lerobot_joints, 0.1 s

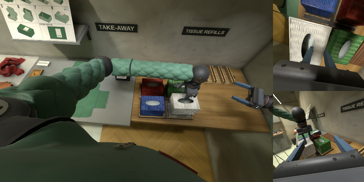R joints -2 38 7 98 126 -78 99, 644 -404 246, 22 98 -1, 98 -22 0, 100. L joints 55 14 -82 105 57 -97 11, 586 -158 157, 0 0 -100, 96 26 0, 36. Torso joints 931. Base. Camera 129 15 825, 50 17 -85, 30 -95 -1
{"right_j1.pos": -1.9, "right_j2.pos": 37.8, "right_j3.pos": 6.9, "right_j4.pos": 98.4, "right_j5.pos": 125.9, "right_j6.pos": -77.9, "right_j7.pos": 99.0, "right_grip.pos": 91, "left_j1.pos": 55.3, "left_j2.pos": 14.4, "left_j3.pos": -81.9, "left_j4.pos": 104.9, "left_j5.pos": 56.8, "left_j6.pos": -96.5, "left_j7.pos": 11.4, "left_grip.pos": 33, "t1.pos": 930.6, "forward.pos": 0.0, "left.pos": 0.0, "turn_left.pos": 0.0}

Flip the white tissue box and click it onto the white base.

{"right_j1.pos": -1.9, "right_j2.pos": 37.8, "right_j3.pos": 6.9, "right_j4.pos": 98.4, "right_j5.pos": 125.9, "right_j6.pos": -77.9, "right_j7.pos": 99.0, "right_grip.pos": 91, "left_j1.pos": 54.4, "left_j2.pos": 13.9, "left_j3.pos": -83.3, "left_j4.pos": 103.3, "left_j5.pos": 54.9, "left_j6.pos": -95.5, "left_j7.pos": 11.1, "left_grip.pos": 18, "t1.pos": 930.7, "forward.pos": 0.0, "left.pos": 0.1, "turn_left.pos": 0.0}
